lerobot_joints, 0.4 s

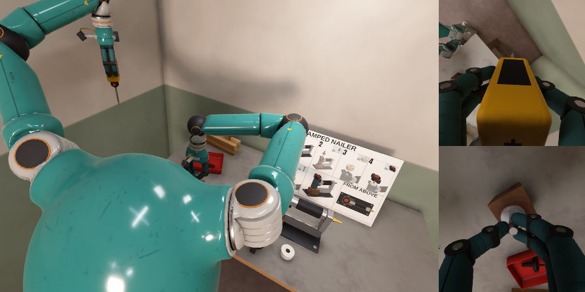R joints 101 41 -82 118 91 -81 22, 342 -21 143, -1 0 -100, 24 97 -1, 2, tips 0 -12 145, 12 7 146, -12 8 146. L joints 138 78 -100 74 -62 110 58, 467 360 464, -1 1 -100, 83 55 0, 36, tips 0 28 145, 12 -25 146, -12 -25 147. Torso joints 466. Base. Camera -223 -198 754, 78 13 -61, 23 -97 8
{"right_j1.pos": 101.2, "right_j2.pos": 41.0, "right_j3.pos": -81.5, "right_j4.pos": 118.3, "right_j5.pos": 91.3, "right_j6.pos": -81.0, "right_j7.pos": 22.1, "right_grip.pos": 2, "right_thumb_x.pos": 0.0, "right_thumb_y.pos": -11.8, "right_thumb_z.pos": 144.6, "right_index_x.pos": 11.5, "right_index_y.pos": 6.9, "right_index_z.pos": 145.9, "right_middle_x.pos": -11.5, "right_middle_y.pos": 8.2, "right_middle_z.pos": 146.4, "left_j1.pos": 138.1, "left_j2.pos": 78.2, "left_j3.pos": -99.6, "left_j4.pos": 74.5, "left_j5.pos": -62.1, "left_j6.pos": 110.3, "left_j7.pos": 58.2, "left_grip.pos": 29, "left_thumb_x.pos": 0.0, "left_thumb_y.pos": 27.7, "left_thumb_z.pos": 144.7, "left_index_x.pos": 11.5, "left_index_y.pos": -25.3, "left_index_z.pos": 146.5, "left_middle_x.pos": -11.5, "left_middle_y.pos": -25.4, "left_middle_z.pos": 146.5, "t1.pos": 465.9, "forward.pos": 0.0, "left.pos": 0.0, "turn_left.pos": 0.0}

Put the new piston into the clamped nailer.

{"right_j1.pos": 109.2, "right_j2.pos": 43.4, "right_j3.pos": -75.2, "right_j4.pos": 115.2, "right_j5.pos": 103.0, "right_j6.pos": -86.6, "right_j7.pos": 16.5, "right_grip.pos": 0, "right_thumb_x.pos": 0.0, "right_thumb_y.pos": -7.2, "right_thumb_z.pos": 142.8, "right_index_x.pos": 11.5, "right_index_y.pos": 4.4, "right_index_z.pos": 145.2, "right_middle_x.pos": -11.5, "right_middle_y.pos": 2.2, "right_middle_z.pos": 144.4, "left_j1.pos": 138.1, "left_j2.pos": 78.1, "left_j3.pos": -99.6, "left_j4.pos": 74.3, "left_j5.pos": -62.1, "left_j6.pos": 110.4, "left_j7.pos": 58.1, "left_grip.pos": 16, "left_thumb_x.pos": 0.0, "left_thumb_y.pos": 4.2, "left_thumb_z.pos": 136.6, "left_index_x.pos": 11.5, "left_index_y.pos": -5.4, "left_index_z.pos": 139.5, "left_middle_x.pos": -11.5, "left_middle_y.pos": -6.6, "left_middle_z.pos": 140.7, "t1.pos": 466.0, "forward.pos": 0.0, "left.pos": 0.0, "turn_left.pos": 0.0}
